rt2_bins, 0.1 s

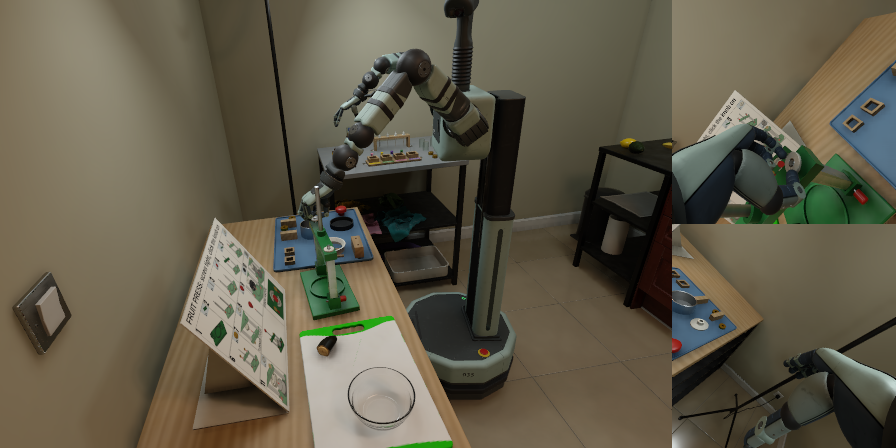R 464 -233 1158, 6 10 -99, 98 17 8, 81, tips 13 -10 103, 18 89 104, 3 90 105, -11 90 102. L 543 456 1041, 1 0 -100, -96 -30 -1, 10, tips 15 -23 91, 15 -54 92, 5 -37 56, -8 -35 50. Base. Camera 388 1449 1529, 9 -89 -45, -100 -6 -7

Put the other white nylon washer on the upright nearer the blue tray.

0 128 128 128 128 128 128 0 128 128 128 128 128 128 128 128 128 128 128 128 128 128 126 128 128 128 255 128 128 128 128 128 128 128 128 128 128 128 128 128 128 128
